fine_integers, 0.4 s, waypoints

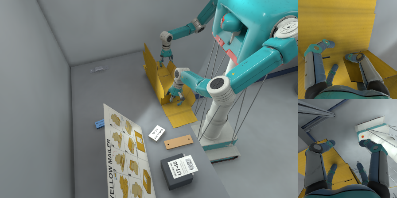R 372 -300 14, -1 6 -100, -46 89 6, 79, tips 0 -46 123, 46 0 124, 0 46 124, -50 0 123. L 431 86 22, 25 2 -97, 59 79 17, 33, tips 0 2 120, 47 0 121, 0 -45 122, -13 0 125. Base. Camera 649 799 891, -7 -66 -75, -98 17 -6
37169,-30034,1395,-7374,30469,979,7884,0,-4631,12323,4600,0,12360,0,4592,12352,-4988,0,12286,43131,8614,2205,9440,27458,1518,3297,0,168,12017,4692,0,12088,0,-4470,12183,-1284,0,12541,0,0,0

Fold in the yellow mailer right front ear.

41055,-27241,2258,-7562,30105,1227,7966,0,-4672,12324,4634,0,12361,0,4628,12354,-4437,0,12290,43243,8957,997,9402,27273,1735,1748,0,-815,11342,4677,0,12309,0,-4659,12301,367,0,11703,-57,-3,4
